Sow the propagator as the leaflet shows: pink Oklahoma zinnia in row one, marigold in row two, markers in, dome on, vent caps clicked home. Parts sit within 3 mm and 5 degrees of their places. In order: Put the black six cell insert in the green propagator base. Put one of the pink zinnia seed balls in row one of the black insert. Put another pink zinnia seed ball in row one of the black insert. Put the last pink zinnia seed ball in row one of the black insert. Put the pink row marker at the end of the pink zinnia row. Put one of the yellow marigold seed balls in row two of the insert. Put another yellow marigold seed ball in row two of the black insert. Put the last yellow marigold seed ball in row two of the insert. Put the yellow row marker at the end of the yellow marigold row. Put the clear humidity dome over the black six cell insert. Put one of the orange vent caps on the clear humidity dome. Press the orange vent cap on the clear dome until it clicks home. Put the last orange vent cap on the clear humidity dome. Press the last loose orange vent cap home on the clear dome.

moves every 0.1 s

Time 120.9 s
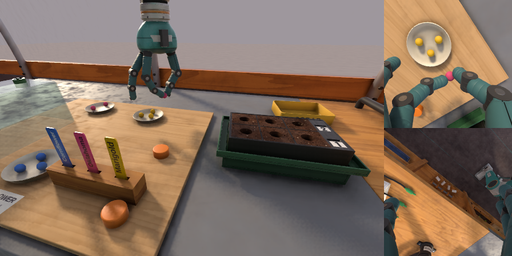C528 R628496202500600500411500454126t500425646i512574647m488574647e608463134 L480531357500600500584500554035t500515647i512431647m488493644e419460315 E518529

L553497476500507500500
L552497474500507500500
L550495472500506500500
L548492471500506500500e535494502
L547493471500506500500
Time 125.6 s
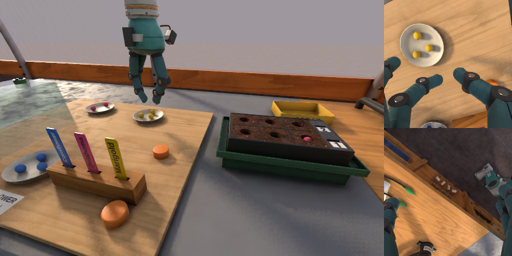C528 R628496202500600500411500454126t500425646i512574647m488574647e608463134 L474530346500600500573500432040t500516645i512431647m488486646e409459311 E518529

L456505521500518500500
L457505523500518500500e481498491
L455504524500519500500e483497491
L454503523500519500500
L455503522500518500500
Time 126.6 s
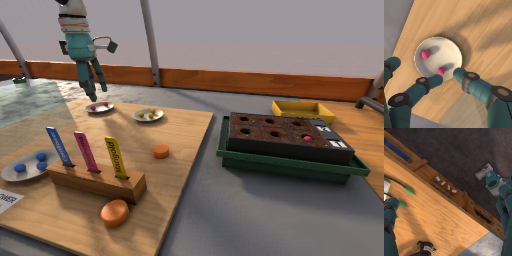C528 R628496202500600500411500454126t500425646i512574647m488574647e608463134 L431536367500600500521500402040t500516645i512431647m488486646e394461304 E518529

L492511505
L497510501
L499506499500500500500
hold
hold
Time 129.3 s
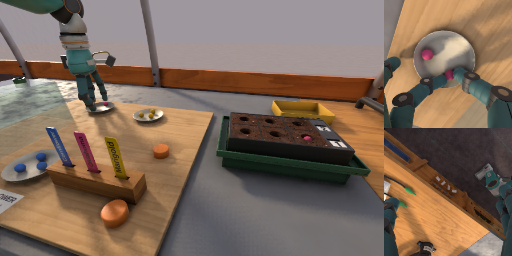C528 R628496202500600500411500454126t500425646i512574647m488574647e608463134 L428544368501600501518501402037t500516645i512431647m488492645e395465304 E518529

hold
L502497500
L505491499
L511486495
L520486489
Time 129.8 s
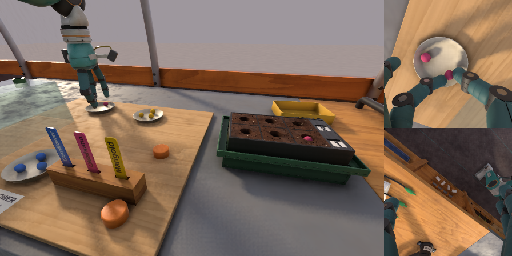C528 R628496202500600500411500454126t500425646i512574647m488574647e608463134 L432540367501600501517501402036t500515645i512431647m488492645e395464304 E518529

L529489484
L537491481e506492504
L542493479
L546493477499500500500
L548492477
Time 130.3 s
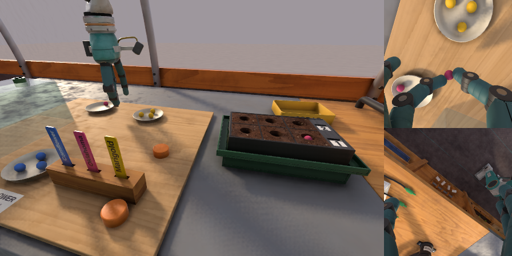C528 R628495202500600500411500454126t500425646i512574647m488574647e608463134 L454535356500600500517500402036t500515645i512431647m488492645e398460306 E518529

L549493478
L549493479
L548493478
L548494478e528498511
L547496477
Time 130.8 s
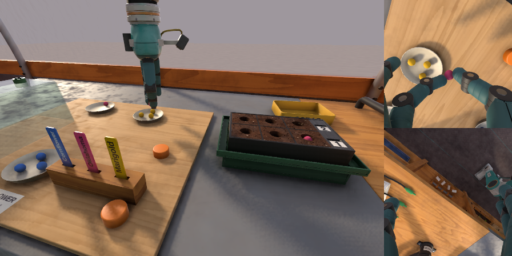C528 R628496202500600500411500454126t500425646i512574647m488574647e608463134 L480532344500600500518500402036t500515645i512431647m488492645e411461312 E518529

L548496476
L548496475
L548492476
L547492475
L546493476
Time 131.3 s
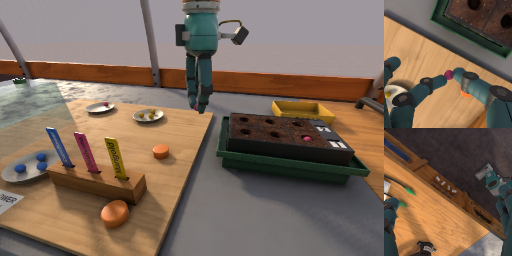C528 R628496202500600500411500454126t500425646i512574647m488574647e608463134 L505529330500600500517500402036t500515645i512431647m488492645e430461317 E518529

L546495475e542497503
L546496476
L542498480
L538498483
L532501484
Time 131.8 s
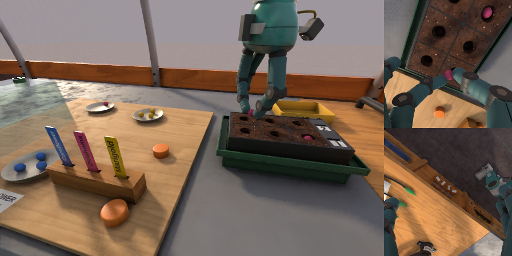C528 R628496202500600500411500454126t500425646i512574647m488574647e608463134 L526527320500600500518500402036t500515645i512431647m488492645e452461317 E518529

L527504486
L519508490
L510510494
L504510497
L502507499
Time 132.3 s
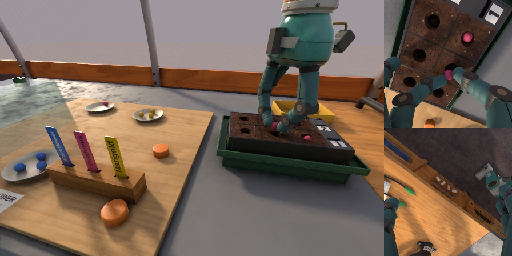C528 R628496202500600500411500454126t500425646i512574647m488574647e608463134 L535531315500600500518500402036t500515645i512431647m488492645e461463315 E518529

hold
L500501500
hold
hold
Lt500502500m500498500
Lt500503500
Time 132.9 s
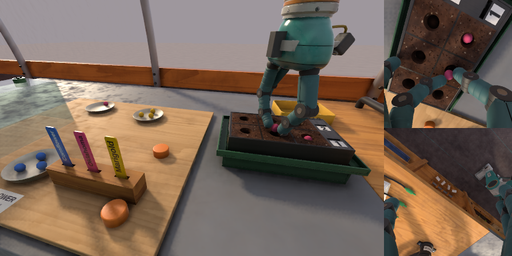C528 R628496202500600500411500454126t500425646i512574647m488574647e608463134 L535532315500600500517500402038t500516646i512431647m488491645e461464315 E518529

Lt500503500m500498500
Lt500501500m500498500
Lt500499500m500497500
Lm500496501
hold
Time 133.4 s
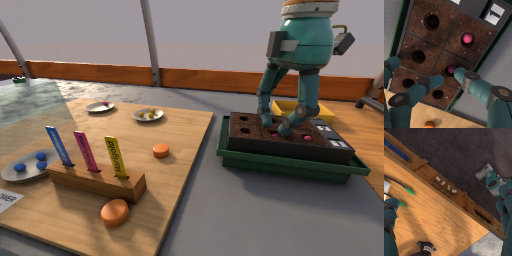C528 R628496202500600500411500454126t500425646i512574647m488574647e608463134 L535532315500600500517500402040t500517645i512431647m488487645e461464315 E518529

Lt500499500
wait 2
L496492502500501500500
L490486505
L481488511500502500500
L473495517500503500500
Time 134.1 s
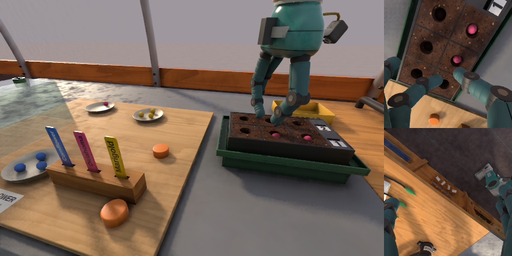C528 R628496202500600500411500454126t500425646i512574647m488574647e608463134 L531528318500600500516500401040t500516645i512431647m488486646e456461316 E518529

L465499522500503500500
L459499525500504501500
L453499526499504501500
L449499528499504500500
L450500528500505500500
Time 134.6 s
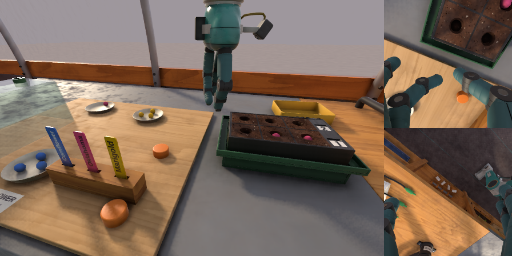C528 R628496202500600500411500454126t500425646i512574647m488574647e608463134 L508527331500600500509500400040t500516645i512431647m488486646e435461317 E518529

L452501527500505500500e462495495
L452504527500504500500
L450506528500504501500
L451506529500504501500
L452504531500504500500
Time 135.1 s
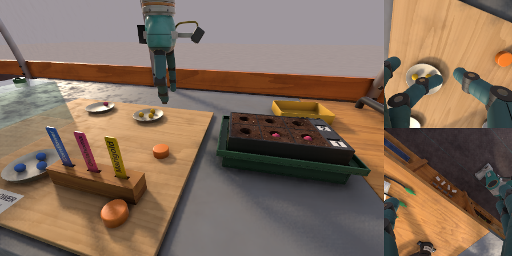C528 R628496202500600500411500454126t500425646i512574647m488574647e608463134 L482529346500600500500500400040t500516645i512431647m488486646e415460314 E518529

L452503531500504500500
L451503530500505500500
L453503529501505500500
L453504529501504501500
L456506527500504501500
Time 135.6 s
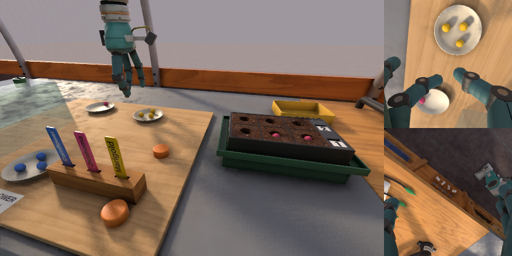C528 R628496202500600500411500454126t500425646i512574647m488574647e608463134 L456531362500600500492500400040t500516645i512431647m488486646e404461309 E518529

L457508525500504500500e493502497
L462509522500504500500e496502498
L468509519501503500500
L476511515501502500500
L482511511501502501500
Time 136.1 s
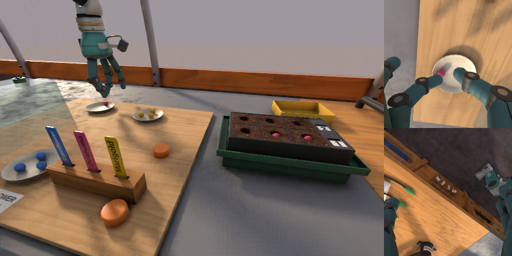C528 R628496202500600500411500454126t500425646i512574647m488574647e608463134 L437536373501600500486500401040t500516645i512431647m488486646e402463309 E518529

L491511506
L499509502
L501506500500500500500
hold
hold
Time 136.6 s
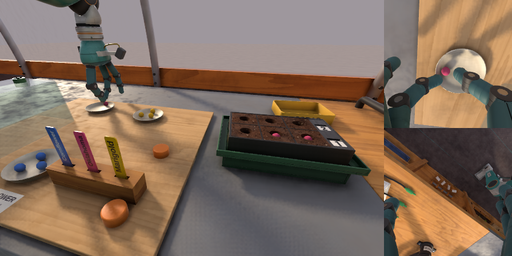C528 R628496202500600500411500454126t500425646i512574647m488574647e608463134 L435540375500600500485500401040t500516645i512431647m488486646e403465309 E518529

hold
L502501500
L504503500
L504505500
L501505500
L500504500
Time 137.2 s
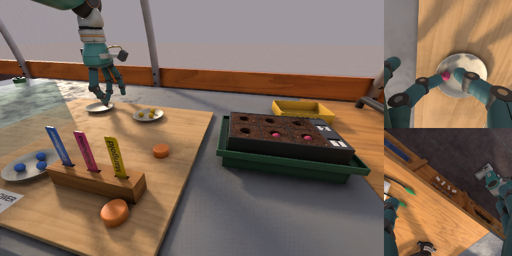C528 R628496202500600500411500454126t500425646i512574647m488574647e608463134 L436541375500600500485500401040t500516645i512431647m488486646e404466309 E518529

hold
L501500497
L500499493
L499499492
L498500492
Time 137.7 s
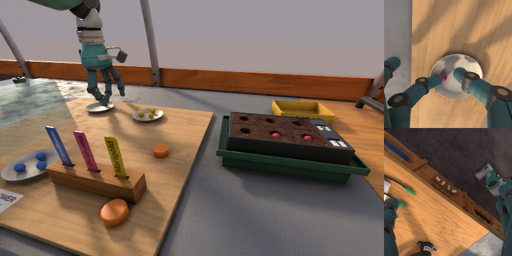C528 R628496202500600500411500454126t500425646i512574647m488574647e608463134 L436542373500600500485500401040t500516645i512431647m488486646e402466308 E518529

hold
hold
L500497501
L500495501
L499496501
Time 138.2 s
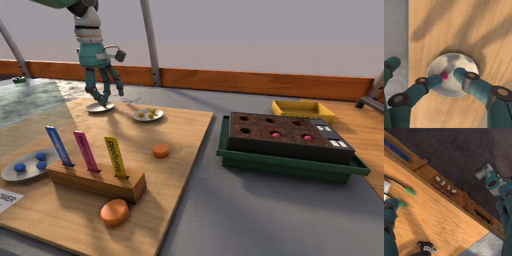C528 R628496202500600500411500454126t500425646i512574647m488574647e608463134 L436541372500600500485500401040t500516645i512431647m488486646e401465308 E518529

hold
hold
hold
L501494500500495500500
L501488499500491500500
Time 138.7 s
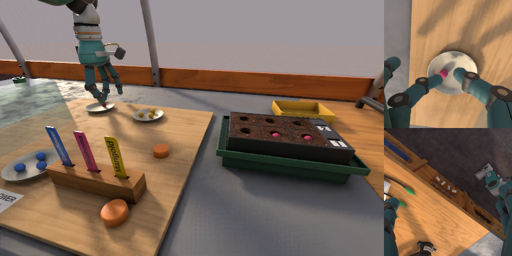C528 R628496202500600500411500454126t500425646i512574647m488574647e608463134 L436539372500600500490500401040t500516645i512431647m488486646e401465308 E518529

L501488499500486500500
L500491500500483500500
L500491500500481500500
L499490501500481500500
L499493503500481500500
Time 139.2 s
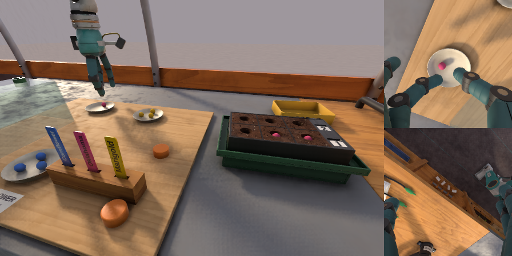C528 R628496202500600500411500454126t500425646i512574647m488574647e608463134 L435533372500600500522500402040t500516645i512431647m488486646e400462307 E518529

L498496504500481500500
L497501504500481500500
L497506504500481500500
L497509504500481500500
L497509503500481500500
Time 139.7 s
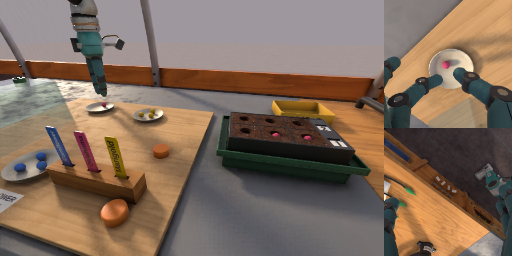C528 R628496202500600500411500454126t500425646i512574647m488574647e608463134 L434535374500600500555500416040t500516645i512431647m488486646e401463308 E518529

L498509502500481500500
L498509502500482500500
L499510502500488500500
L500511501500495500500
L500507500
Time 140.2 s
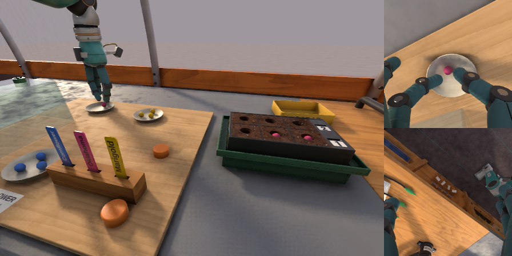C528 R628496202500600500411500454126t500425646i512574647m488574647e608463134 L433541375500600500572500430040t500516645i512431647m488486646e403466309 E518529

L500502500
hold
L500500500500500500500
L500501500
L501504499
L501507499
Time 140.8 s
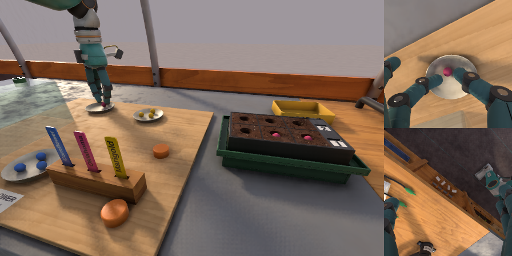C528 R628496202500600500411500454126t500425646i512574647m488574647e608463134 L434542375500600500572500430040t500516645i512431647m488486646e403466309 E518529

L501507499
L500506500501499500500
L500504500
L500502500500500500500
L500500500
hold
Lt500497500m500502500
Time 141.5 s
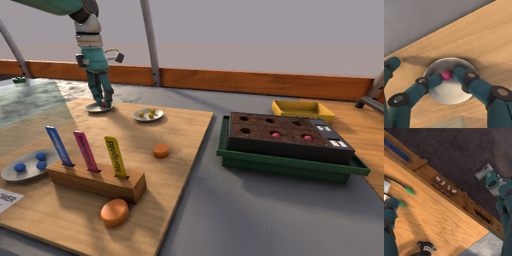C528 R628496202500600500411500454126t500425646i512574647m488574647e608463134 L434544375500600500572500431040t500516645i512431647m488486646e403467309 E518529

hold
Lt500497500
Lt500497500m500502500
Lm500503500
Lt500498500
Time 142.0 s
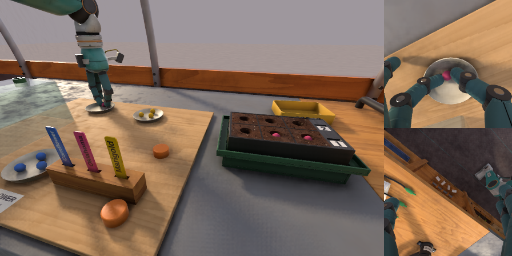C528 R628496202500600500411500454126t500425646i512574647m488574647e608463134 L434544375500600500572500431035t500512646i512431647m488488647e403467309 E518529

Lt500497500m500502500
Lt500496499m500503500
Lt500495499
hold
Lt500497498
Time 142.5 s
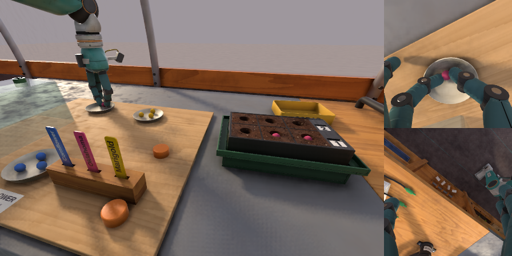C528 R628496202500600500411500454126t500425646i512574647m488574647e608463134 L434544375500600500572500431033t500510646i512431647m488487648e403467309 E518529

hold
hold
hold
L499500500
hold
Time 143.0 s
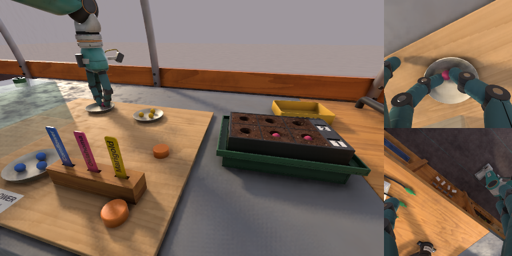C528 R628496202500600500411500454126t500425646i512574647m488574647e608463134 L433544375500600500572500431033t500510645i512431647m488487648e403467309 E518529

hold
hold
hold
L501500500
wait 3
L503492499500499500500e500492500
L507484497
